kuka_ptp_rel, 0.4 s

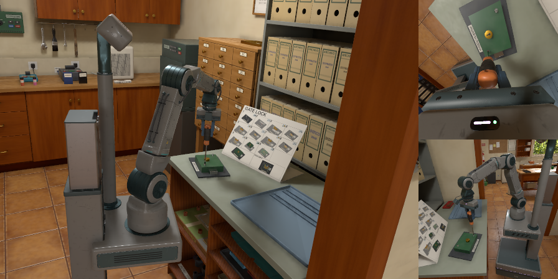R joints -40 18 14 92 -4 70 -19, 368 386 206, -1 1 -100, 96 -27 -1, 32. Torso joints 390. Base. Camera -33 -1118 750, 25 91 -35, 97 -24 7

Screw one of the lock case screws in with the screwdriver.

PTP_REL {A1 -5.85, A2 -0.41, A3 -7.35, A4 0.18, A5 2.45, A6 -0.20, A7 48.65}
GRIP(21.8)
